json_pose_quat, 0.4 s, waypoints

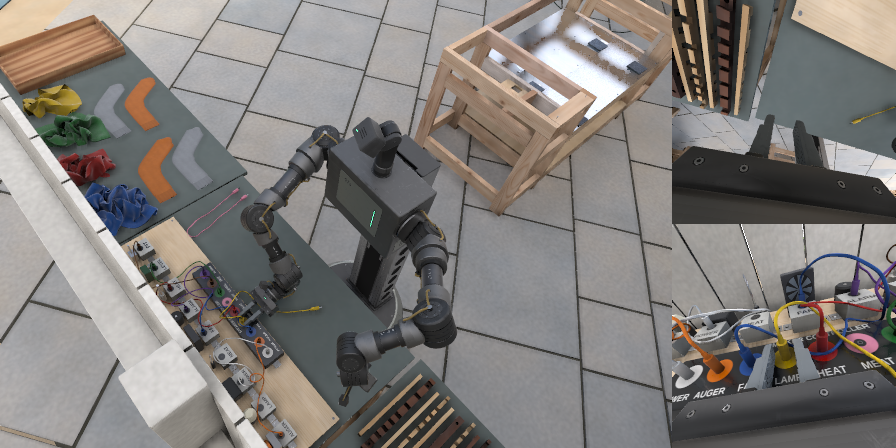R 618 -10 64, 96 3 -28, 4 -100 0, 27. L 465 430 243, -34 -6 -94, 17 -99 0, 27. Base. Camera 923 640 1745, -41 -38 -83, -77 63 9
{"right": {"position": [0.618, -0.010, 0.064], "rotation": [0.010, -0.798, -0.015, -0.602], "gripper": 0.027}, "left": {"position": [0.465, 0.430, 0.243], "rotation": [0.016, 0.981, 0.084, -0.173], "gripper": 0.027}, "base": [0.000, 0.000, 0.000]}

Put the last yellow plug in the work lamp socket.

{"right": {"position": [0.592, -0.011, 0.092], "rotation": [0.001, -0.802, -0.043, -0.595]}}
